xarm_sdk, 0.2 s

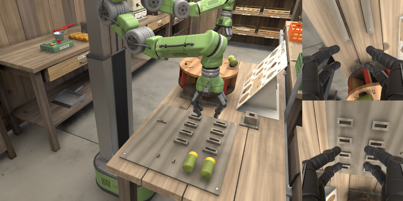R 517 -281 945, 9 2 -100, -99 -11 -9, 43, tips 18 -29 146, 18 30 146, -18 30 146, -18 -30 146. L 399 443 1007, -4 -13 -99, 94 -34 0, 50, tips 18 33 147, 18 -33 147, -18 -33 146, -18 33 147. Base. Camera 632 -1011 1414, -37 77 -52, 90 44 1
right.set_servo_cartesian([517.5, -280.6, 945.2, -174.7, 0.4, -83.6])
right.set_gripper_position(293)
right.move_thumb(18.4, -29.3, 146.2)
right.move_index(18.4, 30.1, 146.4)
right.move_middle(-18.4, 29.6, 146.3)
right.move_ring(-18.4, -29.7, 146.2)
left.set_servo_cartesian([399.3, 443.1, 1006.8, 179.7, 7.7, 70.3])
left.set_gripper_position(334)
left.move_thumb(18.4, 33.0, 146.8)
left.move_index(18.4, -32.6, 146.7)
left.move_middle(-18.4, -32.6, 146.3)
left.move_ring(-18.4, 32.9, 146.6)
base.move(0.0, 0.0, 0.0)

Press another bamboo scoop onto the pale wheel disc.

right.set_servo_cartesian([515.7, -333.1, 930.3, -174.7, 0.4, -85.7])
right.set_gripper_position(292)
right.move_index(18.4, 29.3, 146.4)
right.move_middle(-18.4, 28.8, 146.3)
right.move_ring(-18.4, -29.3, 146.2)
left.set_servo_cartesian([399.3, 443.0, 1006.8, 179.7, 7.8, 70.3])
left.set_gripper_position(338)
left.move_thumb(18.4, 33.1, 146.7)
left.move_middle(-18.4, -32.3, 146.3)
left.move_ring(-18.4, 32.7, 146.6)
base.move(0.2, 0.2, 0.0)
